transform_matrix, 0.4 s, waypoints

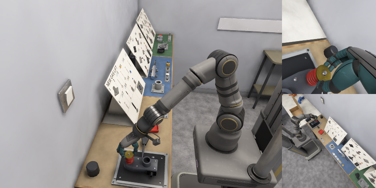R 480 161 98, 0 -3 -100, 93 37 -1, 31, tips 12 16 105, 20 61 106, 5 59 105. Base. Camera 371 668 807, 9 -79 -61, -99 -12 1
matrix: -0.365 0.931 -0.003 0.480 0.931 0.365 -0.025 0.161 -0.022 -0.012 -1.000 0.098; gripper: 0.031; thumb: 0.012 0.016 0.105; index: 0.020 0.061 0.106; middle: 0.005 0.059 0.105
base: 0.000 0.000 0.000

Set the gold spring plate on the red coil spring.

matrix: -0.365 0.931 -0.003 0.480 0.931 0.365 -0.026 0.161 -0.023 -0.012 -1.000 0.098; gripper: 0.036; thumb: 0.012 0.013 0.105; index: 0.020 0.063 0.106; middle: 0.005 0.062 0.105
